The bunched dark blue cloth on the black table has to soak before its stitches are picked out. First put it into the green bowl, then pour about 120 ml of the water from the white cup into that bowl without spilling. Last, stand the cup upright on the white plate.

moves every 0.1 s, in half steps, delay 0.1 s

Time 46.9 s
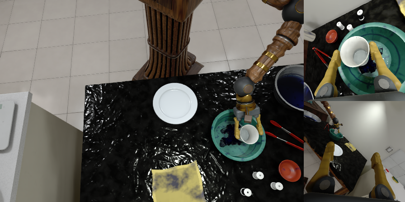C568 R447634430555506417424463446100e397611549 L593704293522566428402516486075e623627387

L457482521476508520500
L467488519
hold
hold
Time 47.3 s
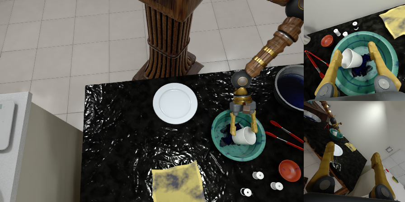C568 R447634430555506417424463446100e397611549 L587701295512557419401502488071e625625388

hold
hold
L501498504
hold
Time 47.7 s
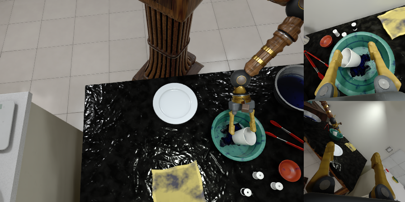C568 R447634430555506417424463446100e397611549 L586700296511556418401501488071e625625389

hold
hold
hold
hold
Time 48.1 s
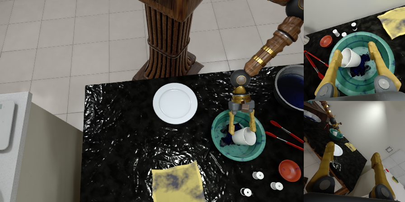C568 R447634430555506417424463446100e397611549 L586700296511556418401502488071e625625389

hold
hold
hold
hold
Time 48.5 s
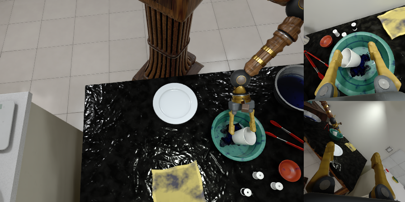C568 R447634430555506417424463446100e397611549 L586700296511556418401502488071e625625389

hold
hold
hold
hold
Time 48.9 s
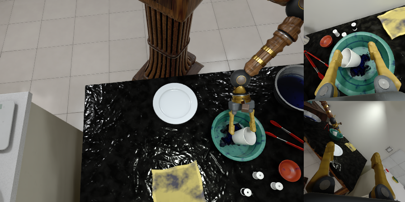C568 R447634430555506417424463446100e397611549 L586700296511556418401502488071e625625389

hold
hold
hold
hold
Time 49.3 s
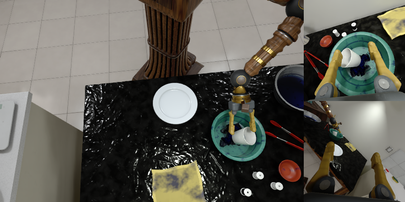C568 R447634430555506417424463446100e397611549 L586700296511556418401501488071e625625389

hold
hold
hold
hold
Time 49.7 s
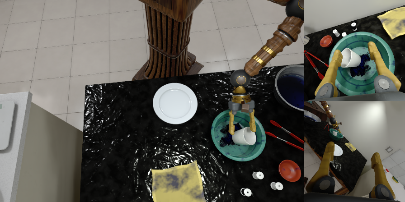C568 R447634430555506417424463446100e397611549 L586700296511556418401501488071e625625389

hold
hold
hold
hold
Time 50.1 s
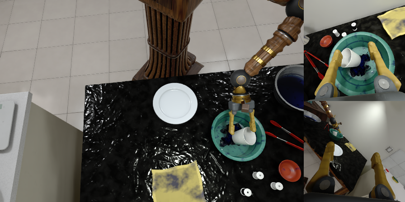C568 R447634430555506417424463446100e397611549 L586700296511556418401502488071e625625389

hold
hold
hold
hold
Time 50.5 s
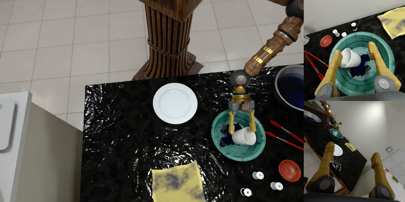C568 R447634430555506417424463446100e397611549 L586700296511556418401502488071e625625389

hold
hold
hold
hold
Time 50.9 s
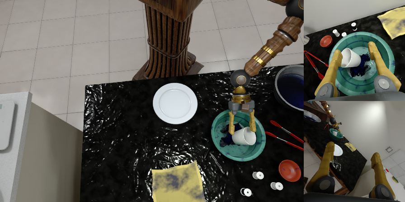C568 R447634430555506417424463446100e397611549 L586700296511556418401502488071e625625389

hold
hold
hold
hold
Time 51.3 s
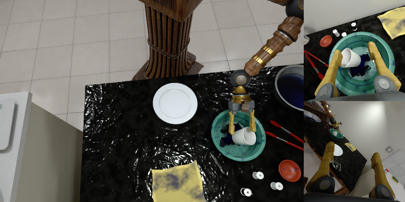C568 R447634430555506417424463446100e397611549 L586700296511556418401502488071e625625389

hold
hold
hold
hold
